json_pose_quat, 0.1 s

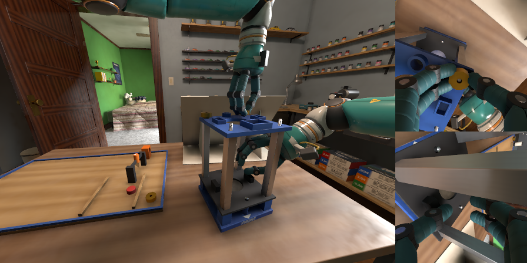R 527 12 97, -23 78 -58, -17 56 81, 21, tips 0 -19 146, 12 19 146, -12 19 146. L 576 31 236, 0 0 -100, 83 -55 -1, 15, tips 0 16 145, 12 -14 146, -12 -17 146. Base. Head 19 17. Camera 195 31 285, 90 32 -30, 33 -94 0
{"right": {"position": [0.527, 0.012, 0.097], "rotation": [0.067, 0.128, -0.880, -0.453], "gripper": 0.021, "thumb": [0.000, -0.019, 0.146], "index": [0.012, 0.019, 0.146], "middle": [-0.012, 0.019, 0.146]}, "left": {"position": [0.576, 0.031, 0.236], "rotation": [0.003, -0.881, -0.474, 0.001], "gripper": 0.015, "thumb": [0.000, 0.016, 0.145], "index": [0.012, -0.014, 0.146], "middle": [-0.012, -0.017, 0.146]}, "base": [0.000, 0.000, 0.000], "head": [0.339, 0.301]}

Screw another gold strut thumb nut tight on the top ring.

{"right": {"position": [0.527, 0.012, 0.094], "rotation": [0.067, 0.128, -0.880, -0.452], "gripper": 0.030, "thumb": [0.000, -0.028, 0.147]}, "left": {"position": [0.576, 0.029, 0.236], "rotation": [0.001, -0.965, -0.264, 0.000], "gripper": 0.000, "thumb": [0.000, -0.012, 0.129], "index": [0.012, 0.009, 0.135], "middle": [-0.012, 0.008, 0.134]}}
